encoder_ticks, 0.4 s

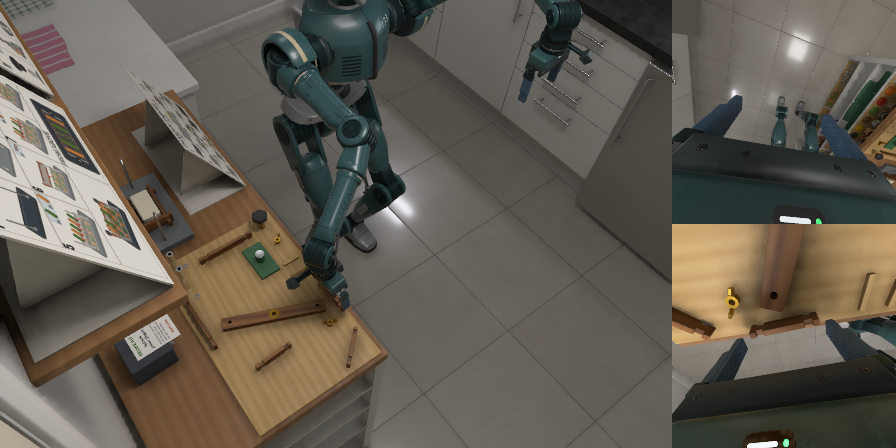R joints 91 1 115 65 83 76 26, 502 -457 59, 0 17 -99, -100 2 0, 110. L joints 129 26 -119 65 124 -97 32, 540 210 391, 0 0 -100, 0 -100 0, 110. Torso joints 406. Base. Camera 1082 -952 1403, -44 39 -81, 65 76 1
3078,2058,3361,2789,2991,2914,2347,110,3511,2348,699,2785,3464,945,2408,110,406,0,0,2048

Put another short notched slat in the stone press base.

3043,2070,3376,2762,3008,2890,2352,110,3512,2349,699,2785,3464,945,2408,110,406,0,0,2048
